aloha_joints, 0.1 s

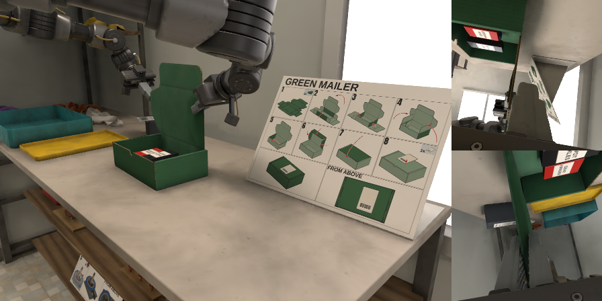R joints 74 34 -86 78 -38 30 52, 611 -82 184, 2 86 -50, -100 3 0, 7. L joints 82 33 -98 51 -51 57 27, 648 214 182, -4 -85 -53, 100 -8 5, 0. Torso joints 802. Base. Camera 22 -817 354, 65 70 -29, 73 -69 0
[1.429, 0.571, -1.706, 0.883, -0.895, 0.996, 0.463, 0.00, 1.291, 0.594, -1.493, 1.366, -0.670, 0.520, 0.913, 0.06, 0.802, 0.000, 0.000, 0.000]

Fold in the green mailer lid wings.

[1.401, 0.538, -1.643, 0.877, -0.905, 0.968, 0.525, 0.14, 1.290, 0.594, -1.492, 1.369, -0.669, 0.515, 0.916, 0.00, 0.802, 0.000, 0.000, 0.000]
